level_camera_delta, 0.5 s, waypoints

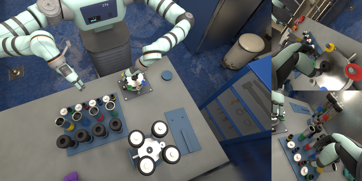R -262 577 304, 0 100 0, 64 0 -77, 36, tips 13 15 105, 20 64 106, 5 63 106. L -37 682 383, 1 100 0, 94 0 35, 32, tips 5 -21 103, 20 -66 106, 5 -65 105. Base. Camera 1578, -2 91 42, 100 2 0

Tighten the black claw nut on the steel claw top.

R501498503499500500500t500500500i500500500m500500500 L506502510500499501510t511509502i500500500m500501500 B499501501
